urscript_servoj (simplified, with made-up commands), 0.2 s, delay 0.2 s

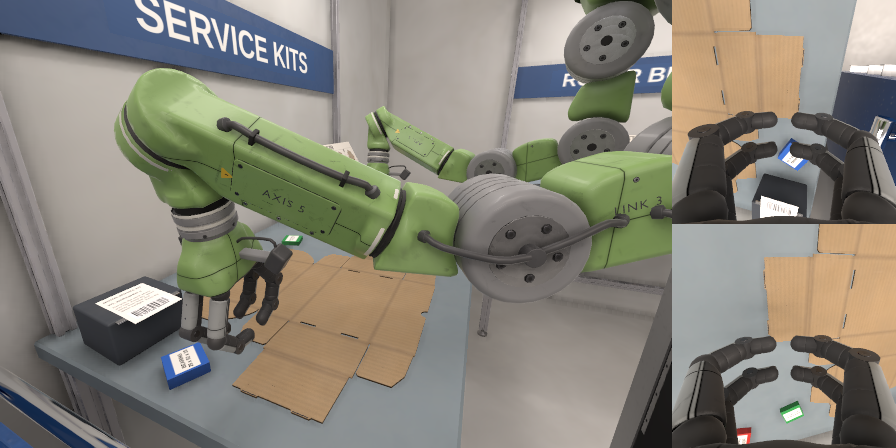R joints 12 -4 62 58 118 165 8, 516 -245 958, 0 21 -98, 0 98 21, 13, tips 18 -15 131, 18 15 131, -18 15 131, -18 -14 130. L joints 19 0 62 54 117 165 1, 516 292 960, -1 -20 -98, 0 98 -20, 13, tips 18 14 130, 18 -15 131, -18 -15 131, -18 15 131. Torso joints 744. Base. Camera 270 545 1207, 40 -86 -31, -91 -41 -2
right: servoj([0.2151, -0.0704, 1.0847, 1.0204, 2.0572, 2.8791, 0.1453])
right: rq_move(228)
right: set_thumb([0.018, -0.015, 0.131])
right: set_index([0.018, 0.015, 0.131])
right: set_middle([-0.018, 0.015, 0.131])
right: set_ring([-0.018, -0.014, 0.130])
left: servoj([0.3384, -0.0083, 1.0735, 0.9408, 2.0504, 2.8824, 0.0203])
left: rq_move(229)
left: set_thumb([0.018, 0.014, 0.130])
left: set_index([0.018, -0.015, 0.131])
left: set_middle([-0.018, -0.015, 0.131])
left: set_ring([-0.018, 0.015, 0.131])
set_torso([0.744])
set_base([0.000, 0.000, 0.0000])

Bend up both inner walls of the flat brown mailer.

right: servoj([0.2168, -0.0521, 1.0641, 1.0179, 2.0635, 2.8720, 0.1495])
right: rq_move(227)
right: set_index([0.018, 0.015, 0.130])
right: set_middle([-0.018, 0.015, 0.130])
right: set_ring([-0.018, -0.014, 0.131])
left: servoj([0.3333, 0.0049, 1.0577, 0.9425, 2.0537, 2.8787, 0.0295])
left: set_thumb([0.018, 0.014, 0.131])
set_base([0.001, -0.001, -0.0044])
